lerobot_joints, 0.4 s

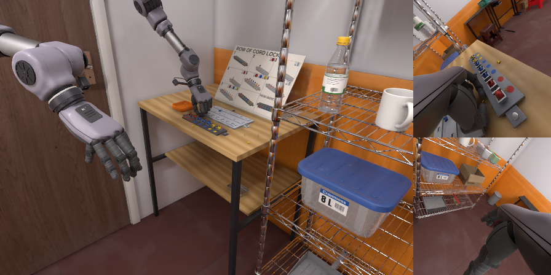R joints -58 0 137 0 -42 0, 167 -271 969, 0 0 -100, 100 0 0, 96, tips 15 -12 123, 26 105 124, 5 106 125, -16 106 122, -40 102 103. L joints -51 41 98 93 -20 -79, 98 405 804, 0 0 -100, -82 58 0, 4, tips 16 -33 109, 22 -60 110, 5 -44 74, -11 -40 66, -27 -38 60. Torso joints 638. Base. Camera 524 -649 1273, -31 83 -45, 94 34 -1
{"right_j1.pos": -57.9, "right_j2.pos": -0.1, "right_j3.pos": 137.1, "right_j4.pos": 0.0, "right_j5.pos": -42.2, "right_j6.pos": 0.0, "right_grip.pos": 100, "right_thumb_x.pos": 15.0, "right_thumb_y.pos": -12.1, "right_thumb_z.pos": 123.1, "right_index_x.pos": 25.9, "right_index_y.pos": 105.4, "right_index_z.pos": 124.4, "right_middle_x.pos": 5.0, "right_middle_y.pos": 106.4, "right_middle_z.pos": 125.3, "right_ring_x.pos": -16.1, "right_ring_y.pos": 106.2, "right_ring_z.pos": 121.7, "right_little_x.pos": -39.7, "right_little_y.pos": 102.0, "right_little_z.pos": 103.2, "left_j1.pos": -51.3, "left_j2.pos": 40.5, "left_j3.pos": 97.5, "left_j4.pos": 93.0, "left_j5.pos": -19.8, "left_j6.pos": -79.4, "left_grip.pos": 4, "left_thumb_x.pos": 15.5, "left_thumb_y.pos": -32.8, "left_thumb_z.pos": 108.6, "left_index_x.pos": 22.0, "left_index_y.pos": -59.9, "left_index_z.pos": 109.9, "left_middle_x.pos": 5.0, "left_middle_y.pos": -43.9, "left_middle_z.pos": 74.5, "left_ring_x.pos": -11.3, "left_ring_y.pos": -40.4, "left_ring_z.pos": 66.2, "left_little_x.pos": -27.0, "left_little_y.pos": -37.6, "left_little_z.pos": 59.8, "t1.pos": 638.1, "forward.pos": 0.0, "left.pos": 0.0, "turn_left.pos": 0.0}

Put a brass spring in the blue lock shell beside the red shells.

{"right_j1.pos": -57.9, "right_j2.pos": 0.0, "right_j3.pos": 137.1, "right_j4.pos": 0.0, "right_j5.pos": -42.3, "right_j6.pos": 0.0, "right_grip.pos": 100, "right_thumb_x.pos": 15.0, "right_thumb_y.pos": -12.0, "right_thumb_z.pos": 123.1, "right_index_x.pos": 25.9, "right_index_y.pos": 105.4, "right_index_z.pos": 124.4, "right_middle_x.pos": 5.0, "right_middle_y.pos": 106.3, "right_middle_z.pos": 125.3, "right_ring_x.pos": -16.1, "right_ring_y.pos": 106.2, "right_ring_z.pos": 121.8, "right_little_x.pos": -39.7, "right_little_y.pos": 102.0, "right_little_z.pos": 103.2, "left_j1.pos": -51.4, "left_j2.pos": 40.5, "left_j3.pos": 97.6, "left_j4.pos": 92.9, "left_j5.pos": -19.8, "left_j6.pos": -79.3, "left_grip.pos": 0, "left_thumb_x.pos": 15.5, "left_thumb_y.pos": -38.8, "left_thumb_z.pos": 108.6, "left_index_x.pos": 21.9, "left_index_y.pos": -53.1, "left_index_z.pos": 110.0, "left_middle_x.pos": 5.0, "left_middle_y.pos": -43.8, "left_middle_z.pos": 74.7, "left_ring_x.pos": -11.3, "left_ring_y.pos": -40.4, "left_ring_z.pos": 66.3, "left_little_x.pos": -27.0, "left_little_y.pos": -37.6, "left_little_z.pos": 60.0, "t1.pos": 638.1, "forward.pos": 0.0, "left.pos": 0.0, "turn_left.pos": 0.0}
